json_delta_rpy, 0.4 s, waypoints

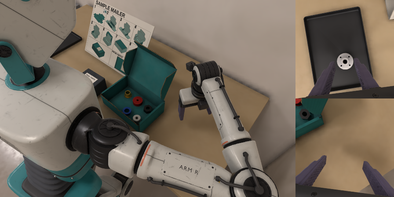R 382 -364 141, 18 0 -98, 63 -76 11, 100. L 507 602 77, 20 -5 -98, -23 -97 0, 52. Base. Camera -92 -424 790, 54 31 -78, 49 -87 0

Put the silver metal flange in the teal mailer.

{"right": {"position": {"x": -0.3, "y": -0.1, "z": 0.3}}, "left": {"position": {"x": 0.2, "y": -0.6, "z": -47.9}, "rotation": {"roll": 0.0, "pitch": 0.0, "yaw": 0.1}}}
